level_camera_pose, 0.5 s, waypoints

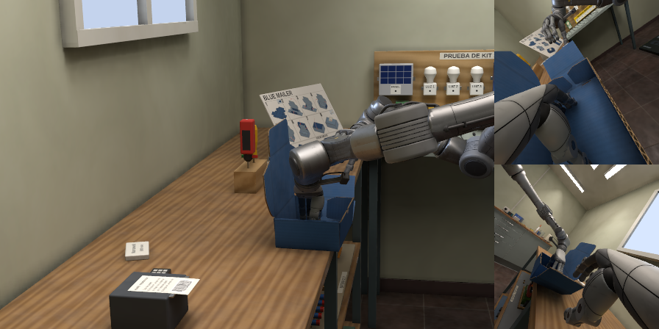R 268 450 2039, -36 75 -56, -41 -66 -63, 60, tips 12 13 134, 25 89 135, 7 89 136, -12 90 132. L 153 550 1739, -1 100 2, -8 2 -100, 104, tips 9 8 133, 25 -112 135, 6 -116 134, -11 -113 132. Base. Camera 566, -1 21 98, 100 3 0
R567613760464575444459434437060t500500500i500500500m500500500r500500500 L538638685499600502492502400104t500500500i500500500m500500500r500500500 B500500500

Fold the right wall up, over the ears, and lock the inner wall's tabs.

R565625752465575445459434437060 L539641683501600501493501400088t501497500m501519503
